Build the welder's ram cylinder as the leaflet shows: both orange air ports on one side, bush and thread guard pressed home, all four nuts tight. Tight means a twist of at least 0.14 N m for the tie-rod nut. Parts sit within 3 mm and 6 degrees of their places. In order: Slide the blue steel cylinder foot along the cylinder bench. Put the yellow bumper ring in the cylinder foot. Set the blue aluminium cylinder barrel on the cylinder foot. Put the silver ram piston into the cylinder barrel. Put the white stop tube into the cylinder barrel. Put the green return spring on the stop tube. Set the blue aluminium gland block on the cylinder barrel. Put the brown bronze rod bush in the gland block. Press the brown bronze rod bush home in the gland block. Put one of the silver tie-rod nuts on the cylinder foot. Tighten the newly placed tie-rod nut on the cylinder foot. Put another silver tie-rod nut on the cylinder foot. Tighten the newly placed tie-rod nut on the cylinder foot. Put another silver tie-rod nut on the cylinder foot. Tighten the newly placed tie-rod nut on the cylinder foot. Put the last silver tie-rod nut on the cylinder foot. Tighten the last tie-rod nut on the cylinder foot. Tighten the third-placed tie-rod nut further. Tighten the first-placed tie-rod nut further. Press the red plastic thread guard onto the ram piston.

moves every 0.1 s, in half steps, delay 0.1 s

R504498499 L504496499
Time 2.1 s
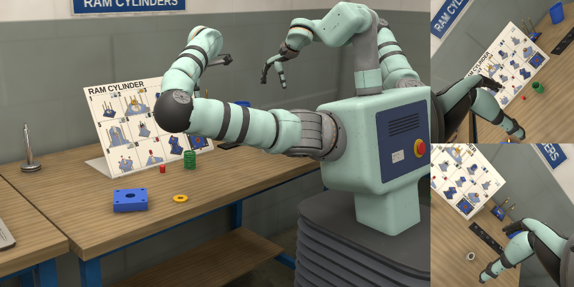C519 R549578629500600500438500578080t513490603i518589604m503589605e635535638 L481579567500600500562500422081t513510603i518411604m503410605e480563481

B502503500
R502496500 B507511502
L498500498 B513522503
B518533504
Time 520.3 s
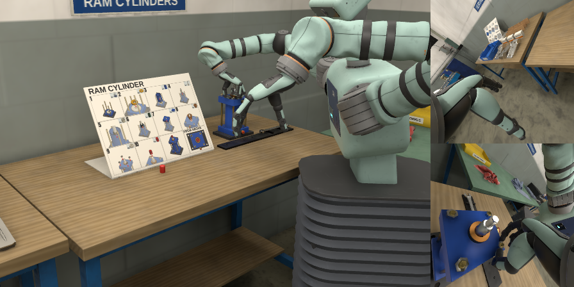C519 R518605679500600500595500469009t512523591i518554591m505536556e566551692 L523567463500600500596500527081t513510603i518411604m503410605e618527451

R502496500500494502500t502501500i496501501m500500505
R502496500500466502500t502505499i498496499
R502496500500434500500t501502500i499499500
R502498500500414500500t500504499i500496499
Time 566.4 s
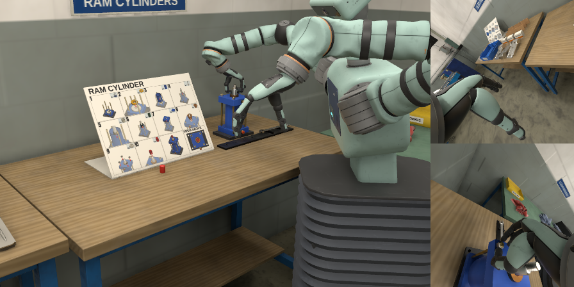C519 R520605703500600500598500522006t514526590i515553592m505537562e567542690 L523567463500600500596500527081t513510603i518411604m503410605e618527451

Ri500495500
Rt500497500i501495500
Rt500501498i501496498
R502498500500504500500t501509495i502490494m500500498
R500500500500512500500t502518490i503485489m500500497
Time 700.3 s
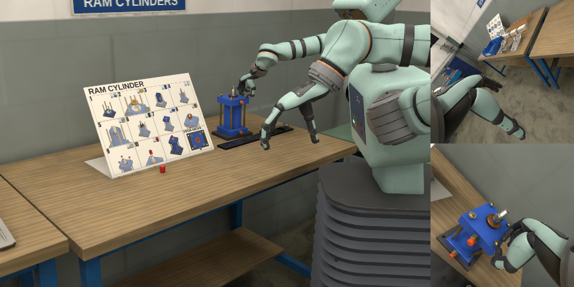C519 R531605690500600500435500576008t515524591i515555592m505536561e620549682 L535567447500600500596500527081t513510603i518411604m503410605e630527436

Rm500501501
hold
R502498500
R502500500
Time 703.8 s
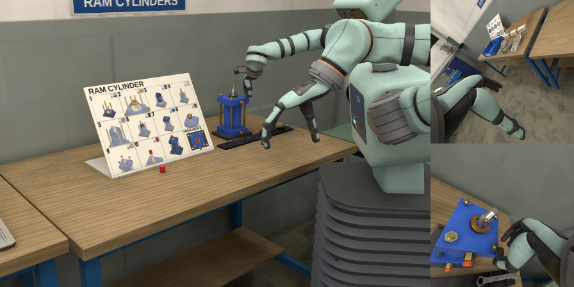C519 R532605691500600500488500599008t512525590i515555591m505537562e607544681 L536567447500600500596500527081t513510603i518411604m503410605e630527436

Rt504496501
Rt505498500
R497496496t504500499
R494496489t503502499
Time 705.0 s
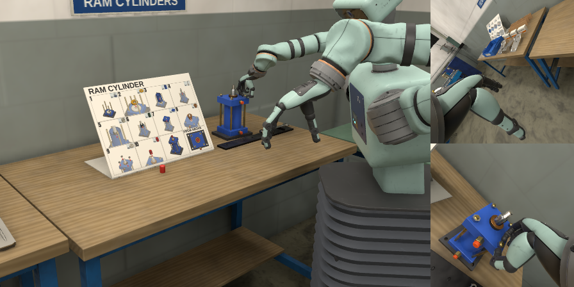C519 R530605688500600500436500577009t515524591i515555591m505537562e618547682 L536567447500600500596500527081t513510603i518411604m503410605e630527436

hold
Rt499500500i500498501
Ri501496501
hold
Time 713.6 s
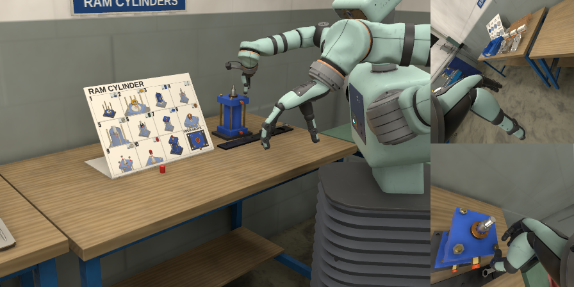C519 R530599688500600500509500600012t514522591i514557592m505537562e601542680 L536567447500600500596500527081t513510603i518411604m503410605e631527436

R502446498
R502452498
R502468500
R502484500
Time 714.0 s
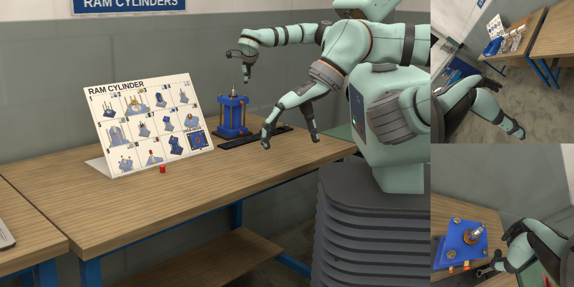C519 R530588688500600500509500600012t514522591i514557592m505537562e602541680 L536567447500600500596500527081t513510603i518411604m503410605e631527436

hold
hold
R502498500
Rt500498503i499503504m500500503
Rt500490510i500513511m499501517
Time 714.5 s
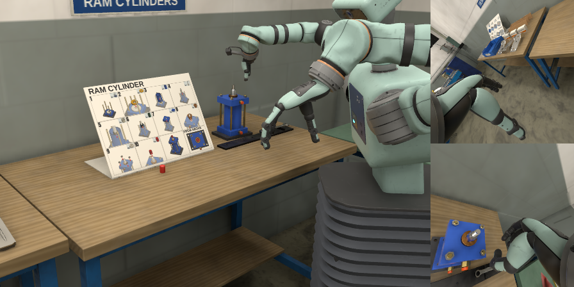C519 R530588688500600500509500600013t514521591i514558593m505537563e601541680 L536567447500600500596500527081t513510603i518411604m503410605e631527436

Rt502479514i501525513m498519536
Rt500474510i502527507m498546538
Rt499477503i504518501m499546526
Rt498486499i503508499m500535509
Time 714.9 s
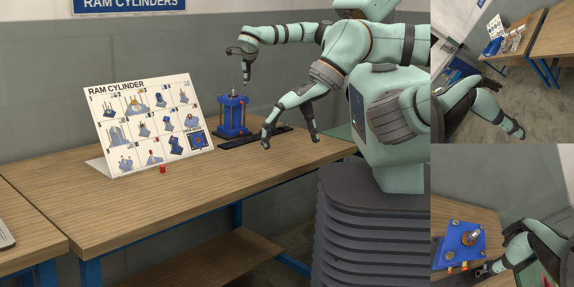C519 R530588688500600500509500600070t514496605i516586605m503572605e601541680 L536567447500600500596500527081t513510603i518411604m503410605e631527436

Rm500518500
hold
hold
R497478494500492502500t500507501i500498501m500497500
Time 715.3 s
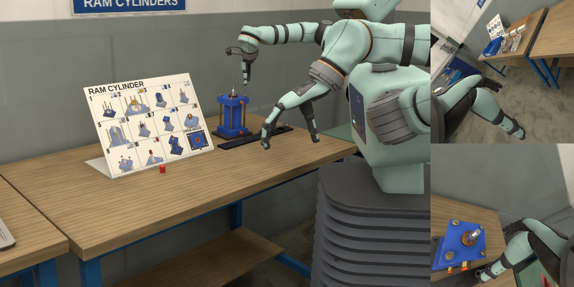C519 R530588688500600500509500600080t513490603i517589604m503589605e601541680 L536567447500600500596500527081t513510603i518411604m503410605e631527436

R490460483500484500500t500511501i500492501m500491500
R472464457500480500500t500513501i500488501m500488500
R453480432500476500500t499513500i500488500m500488500
R439490415500472500500t499512500i500489500m500488500
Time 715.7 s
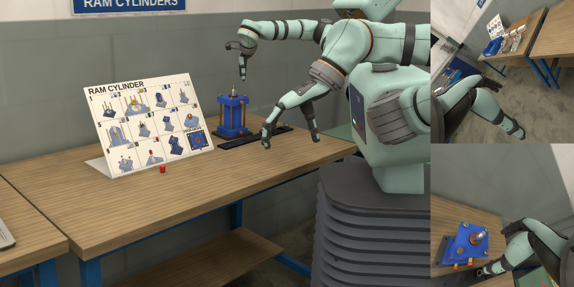C519 R524582679500600500494500600062t513503605i517577605m503578605e596538678 L536567447500600500596500527081t513510603i518411604m503410605e631527436

R434496408500472500500t500512500i500489500m500488500
R433498406498472500500t500507500i500489500m500489500
R433498406498470502500t500505500i500496500m500495500
R435496406498470502500t500500499m500499500e430484459
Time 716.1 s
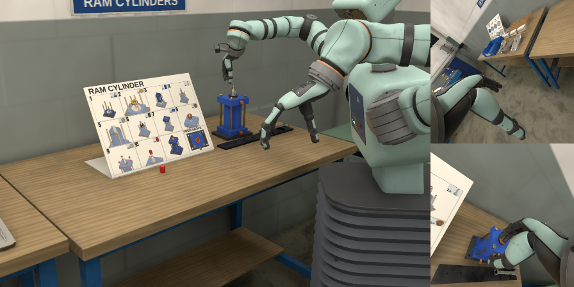C519 R508582658501600500472500596039t513513605i517566605m503565605e581535671 L535567447500600500596500527081t513510603i518411604m503410605e631527436

R435496406498470502500t500508499i500496499m500498499
R433496404500470502500t500501500i500497500m500498500
R431498406500470502500t500506500i500495500m500497500
R431498406498470500500t500498500i501500500m500499500
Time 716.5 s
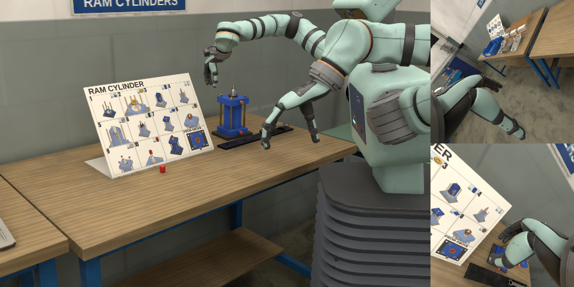C519 R493581637501600501451500587034t513517604i517563605m503564605e566533660 L536567447500600500596500527081t513510603i518411604m503410605e631527436

R433500406498470502500t500498500
R435512408498470502500
R436528414498468502500i500501500
R441550421498468502500
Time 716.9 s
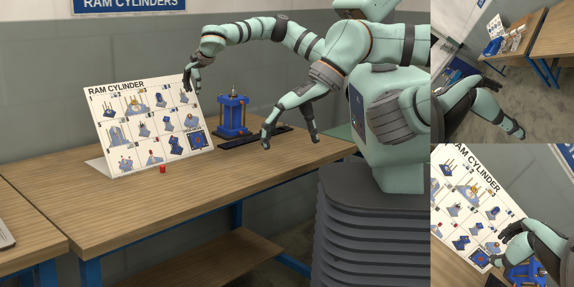C519 R478585617501600500433501574035t513515604i518563605m503563605e552536647 L536567447500600500596500527081t513510603i518411604m503410605e631527436

R449570430498468502500
R456584439500468502500
R461590447499470504500
R463594448499470504500
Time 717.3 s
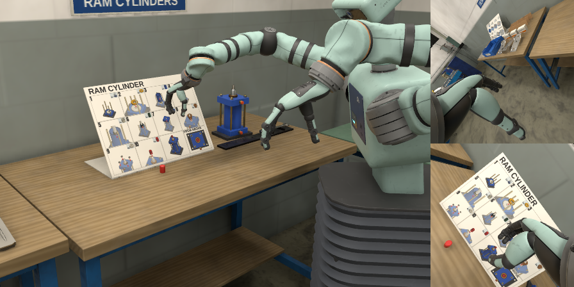C519 R467603602501600500417501556035t513515604i518564605m503563605e543548638 L535567447500600500596500527081t513510603i518411604m503410605e631527436

R466592452498470502500e472578467
R468582458498474502500
R473570465498478502500
R481552474500484502500
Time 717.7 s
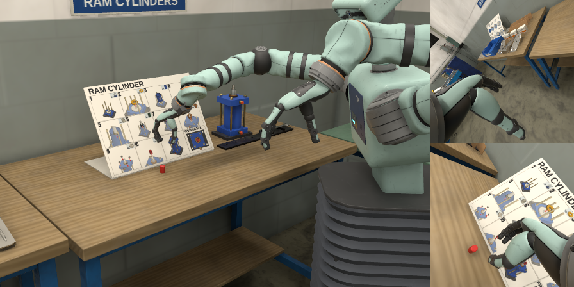C519 R460621592501600500408501539035t513515604i518564605m503563605e538562630 L535567447500600500596500527081t513510603i518411604m503410605e631527436

R488534485500490502500
R495514495498494502500
R500502500
R503498504500500502500
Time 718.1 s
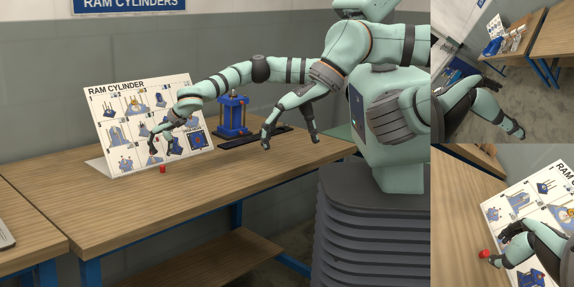C519 R458626589501600500406501534035t513515604i518564605m503563605e537566628 L536567447500600500596500527081t513510603i518411604m503410605e631527436

hold
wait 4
R503496504
hold
hold
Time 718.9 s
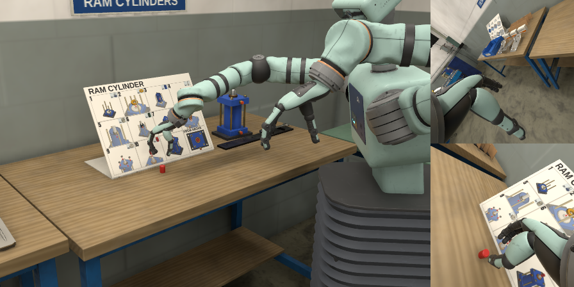C519 R458626590500600500406500534035t513515604i518564605m503563605e537566628 L536567447500600500596500527081t513510603i518411604m503410605e631527436

hold
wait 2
R504514501
R506534503
R506540503
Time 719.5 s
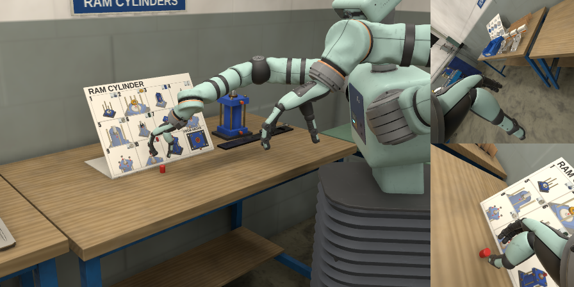C519 R458630590500600500406500534035t513515604i518564605m503563605e537568628 L536567447500600500596500527081t513510603i518411604m503410605e631527436

R506540501
R504532499
R502520500
R502508502
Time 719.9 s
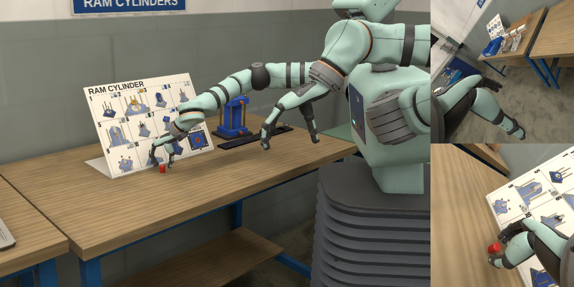C519 R459638590500600500406500534035t513515604i518564605m503563605e537572627 L536567447500600500596500527081t513510603i518411604m503410605e631527436

hold
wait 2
Rt500505500i500495500m500495500
Rt500511500i500489500m500490500
Rt500511500i500489500m500489500
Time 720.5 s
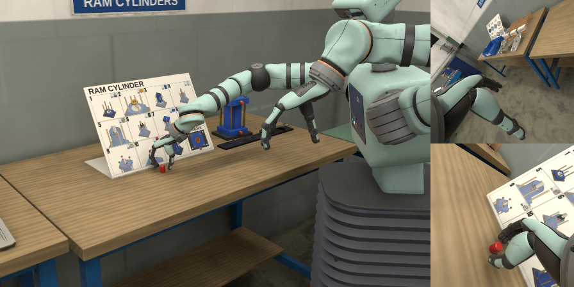C519 R459638590500600500406500534031t513517604i518561605m503561605e537572627 L536567447500600500596500527081t513510603i518411604m503410605e631527436

Rt500503500i500496500m500498500
Rt501505499i500497499m500499500
Rt500499500i500498500m500498500
Rt500502500i500496500m500496500
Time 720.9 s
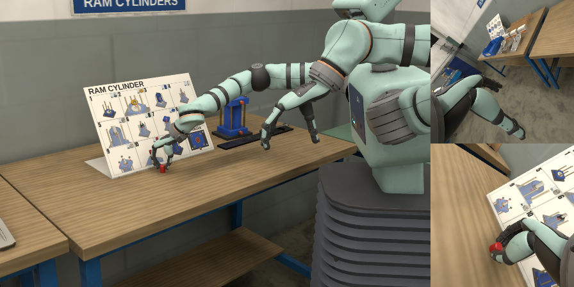C519 R459638590500600500406500534016t513525604i518553605m503555605e537572627 L536567447500600500596500527081t513510603i518411604m503410605e631527436

Rt500499500i500501500m500501500
R502494502t501508498i499497498m500499499
R502490502t501510497i499496498
R502482502t501507498i500496499
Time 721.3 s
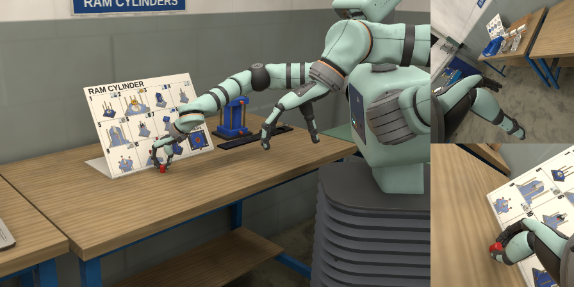C519 R459638590500600500406500534013t513527604i518553604m503553605e537572627 L536567447500600500596500527081t513510603i518411604m503410605e631527436

R502476502t500505499i500495499
R503468504t500506499i500493499m500498500
R504462503t500507498i499493498
R504462499t501509498i499492498m500497500
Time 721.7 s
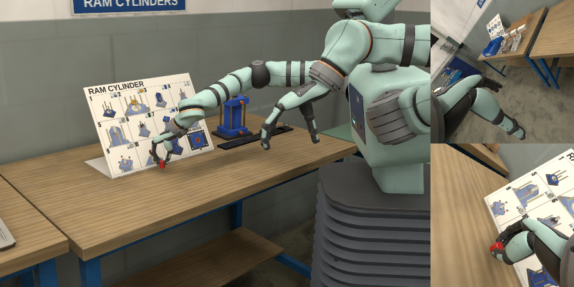C519 R459632590500600500406500534012t512528604i518552605m503552605e537568628 L536567447500600500596500527081t513510603i518411604m503410605e631527436

R502464502t502511497i499491497m500496499
R502472502
R502486502t502513496i500490497m500495498
R502494502
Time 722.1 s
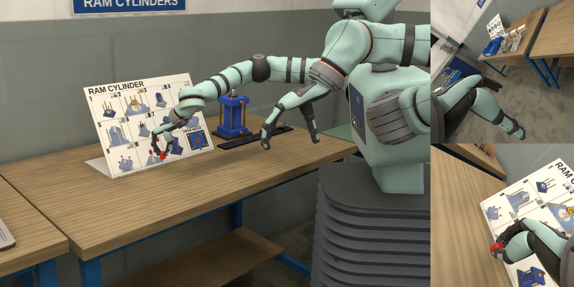C519 R459626590500600500406500534011t513528604i517551605m503551605e537565629 L536567447500600500596500527081t513510603i518411604m503410605e631527436

Rt502514495
Ri499490496
R508492511500502500500t502515495
R518482526500504500500i499489496
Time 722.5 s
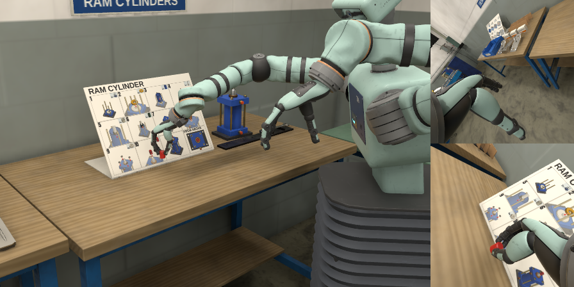C519 R459626590500600500406500534010t513528604i517551605m503551605e538564630 L536567447500600500596500527081t513510603i518411604m503410605e631527436

R528468547500508500500
R541454565498512500500t502517494i500488496m501495498e527472565
R549446580498514500500t502518493i500487495
R554442590500516498500
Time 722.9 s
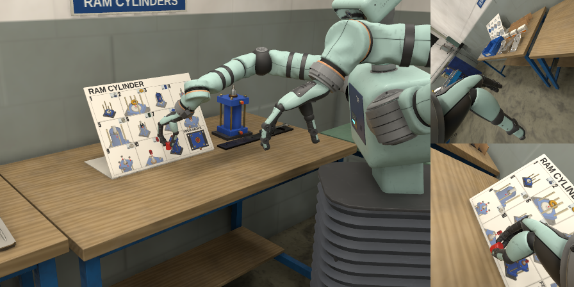C519 R466619601499600499409500541010t513528604i518551605m503551605e544557644 L536567447500600500596500527081t513510603i518411604m503410605e631527436

R557438593502516498500t502517494
R557436593500516498500i499488496
R557438593500516498500
R557438595500516498500t502516495i499489496
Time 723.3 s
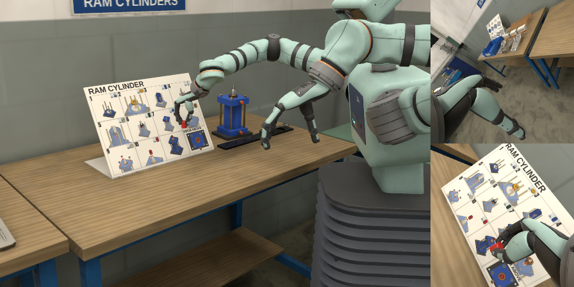C519 R477605621499600499414500551010t513528604i519551605m503551605e557548659 L536567447500600500596500527081t513510603i518411604m503410605e631527436

R557438595500518498500t502515495
R557436593500518498500t501514495i498490496
R557438593502516498500t501513496i498491497m500496498
R559442595502516498500t502512496i499492497
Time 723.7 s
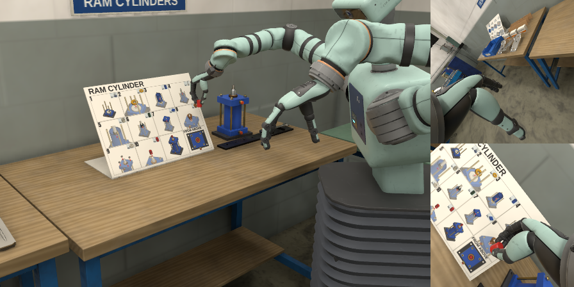C519 R490592642499600499421500562010t512528604i518550605m503551605e574542670 L536567447500600500596500527081t513510603i518411604m503410605e631527436

R559450597500518498500
R562460601500518498500t502511496
R564474605502516498500i499492497
R564486605502516500500t501512496
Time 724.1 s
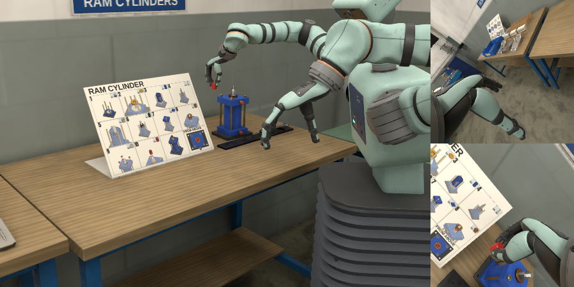C519 R503583664500600499430500571010t513528604i518550605m503551604e591541678 L536567447500600500596500527081t513510603i518411604m503410605e631527436

R559496599500516500500t502515495i499491496
R554502586500514500500t502517494i499489496m501495498
R543502569502512500500
R531500548502508498500t502518494i499488496
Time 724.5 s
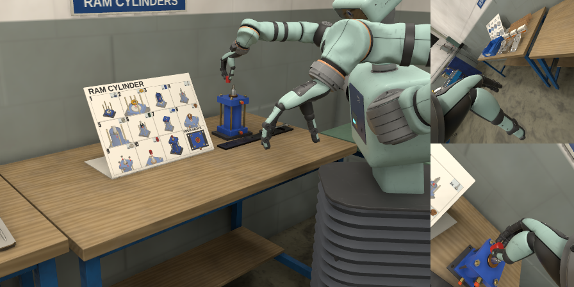C519 R515583684499600499438500578010t513528604i518551605m503551604e605543681 L536567447500600500596500527081t513510603i518411604m503410605e631527436

R518498526500504498500m500494498
R507498509500502500500
Rt502516494i499489496
Rt501514495i500490496m500495498
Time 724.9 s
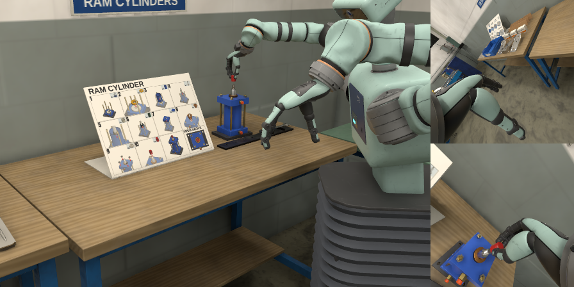C519 R518584689500600499440501580010t513528604i518551605m503551605e607543681 L536567447500600500596500527081t513510603i518411604m503410605e631527436

Rt501512496i500491497
Rt501511496i500492497m501496498
hold
R501496496t501510496
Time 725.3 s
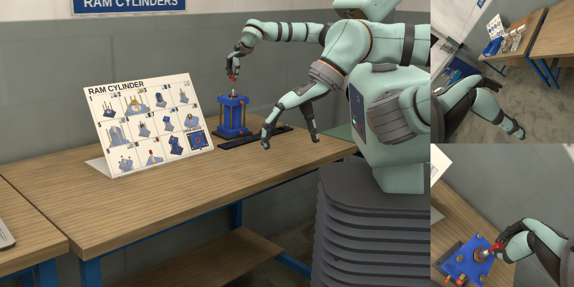C519 R518584689500600500440500580010t513528604i518551605m503551605e606543681 L536567447500600500596500527081t513510603i518411604m503410605e631527436

Rt501512496
Rt502514495i499491497
Rt502517494i499489496m500495498
Rt502518494m500494498
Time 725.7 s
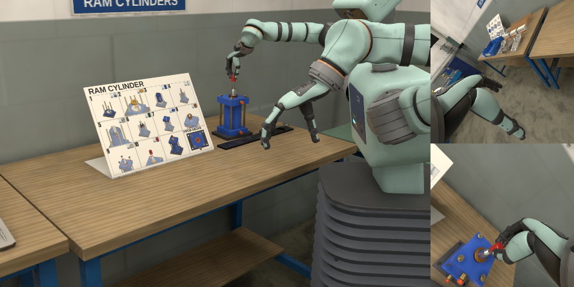C519 R518584689500600500440500580010t513528604i518550605m504551605e606543681 L536567447500600500596500527081t513510603i518411604m503410605e631527436

Rt502518493
Rm500494497
Rt502517494m500494497
Rt502515495
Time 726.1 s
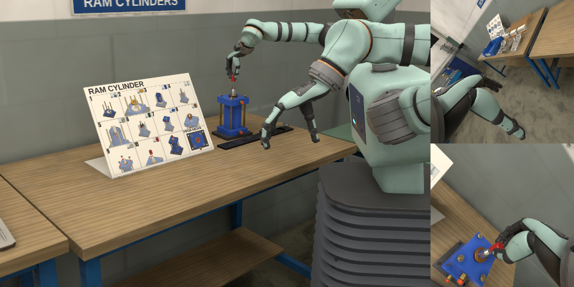C519 R518584689500600500440500580009t513528604i518550605m503551605e606543681 L536567447500600500596500527081t513510603i518411604m503410605e631527436

hold
Rt502514495i499490496m501495498
hold
Rt502514496i499491497
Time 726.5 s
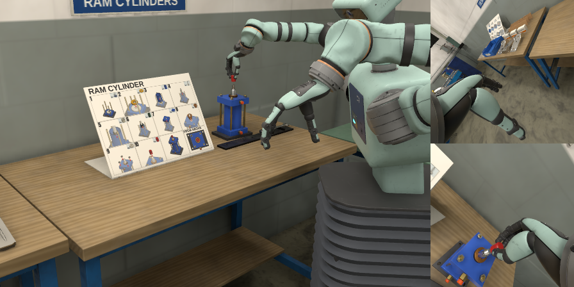C519 R518584689500600500440500580010t513528604i518550605m503550604e606543681 L536567447500600500596500527081t513510603i518411604m503410605e631527436

hold
hold
hold
Rt501508497i499494498m500497499
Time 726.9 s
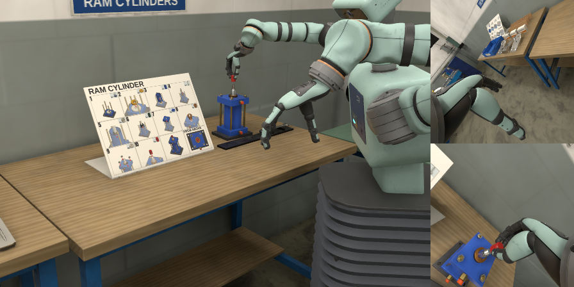C519 R518584689500600500440500580010t513528604i518550605m504550605e606543681 L536567447500600500596500527081t513510603i518411604m503410605e631527436

Rt501507498i499495498m500498499
hold
hold
R502504500t501510497i499494498m500497499
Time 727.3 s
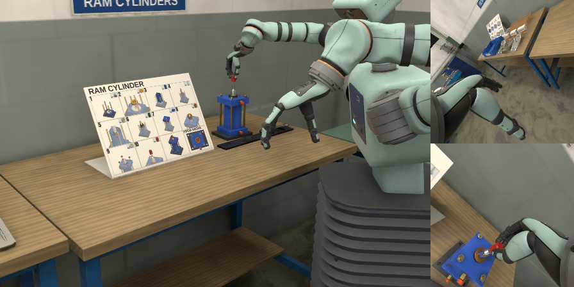C519 R518584689500600500440500580011t513527604i518551605m504551605e606543681 L536567447500600500596500527081t513510603i518411604m503410605e631527436

R502510502
R504510501t501511497i500493498
R504510499i500493498
R502508500
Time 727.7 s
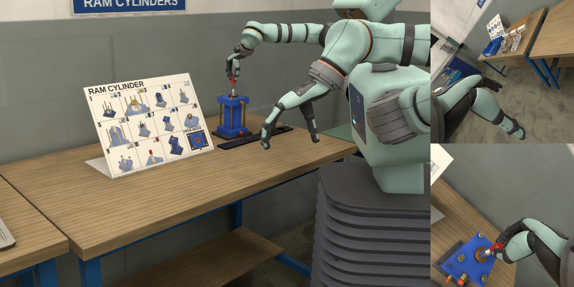C519 R518586689500600500440500580010t513528604i518551605m503551605e607543681 L536567447500600500596500527081t513510603i518411604m503410605e631527436

R502508500
R502512500
R502514500t500509497i499494498
R502512500
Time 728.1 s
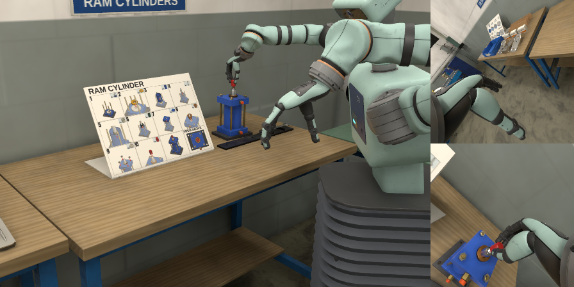C519 R518589689500600500440500580010t513528604i518551605m503551605e607544681 L536567447500600500596500527081t513510603i518411604m503410605e631527436

R502510500t500508498
hold
Rt501508497
Rt501511497i500493498
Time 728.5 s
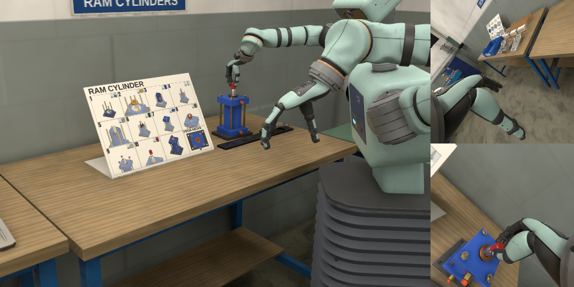C519 R518591689500600500440500580011t513527604i518551605m503551605e607544681 L536567447500600500596500527081t513510603i518411604m503410605e631527436

hold
Rt501508498i500495499
Rt500503499i499498499m500499499
Rt500499500i499501500m500501500
